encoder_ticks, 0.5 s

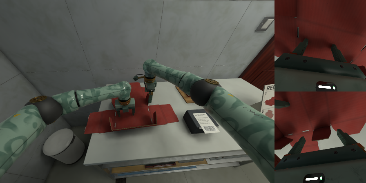R joints 91 8 -84 43 116 -107 -24, 635 -116 872, -5 0 -100, 100 4 -5, 108. L joints 86 12 -92 75 107 -98 98, 532 36 815, 0 0 -100, 7 -100 0, 78. Torso joints 273. Base. Head -4 41. Camera 175 -6 1316, 75 -6 -66, -8 -100 0
3083,2140,1088,2536,3372,829,1777,108,3023,2187,999,2906,3268,935,3165,78,273,0,0,2048,1998,2517

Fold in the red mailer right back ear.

3058,2136,1089,2520,3340,861,1741,108,3012,2179,993,2888,3258,940,3155,79,272,0,0,2048,1998,2517
